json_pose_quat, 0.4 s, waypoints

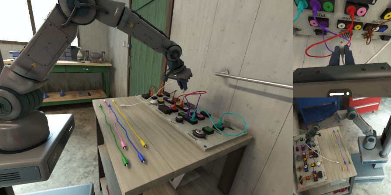R 748 90 164, 55 29 -78, -47 88 0, 11. Base. Camera 386 -521 318, 24 92 -31, 97 -23 7
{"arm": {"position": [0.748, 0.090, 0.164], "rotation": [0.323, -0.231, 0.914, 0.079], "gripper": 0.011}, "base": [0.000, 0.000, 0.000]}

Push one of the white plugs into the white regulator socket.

{"arm": {"rotation": [0.324, -0.231, 0.914, 0.079], "gripper": 0.000}}
